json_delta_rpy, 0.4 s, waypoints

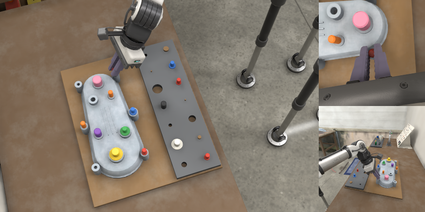R 803 36 73, 50 4 -87, 6 -100 -1, 9. Base. Camera 885 650 1134, -14 -39 -91, -93 36 -1

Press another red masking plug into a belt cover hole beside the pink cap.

{"arm": {"position": {"x": 0.8, "y": -0.7, "z": -26.9}, "rotation": {"roll": -0.1, "pitch": 2.2, "yaw": 0.0}, "grip": 0.00}, "base": {"forward": 0.1, "left": 0.0, "turn_left": 0.0}}
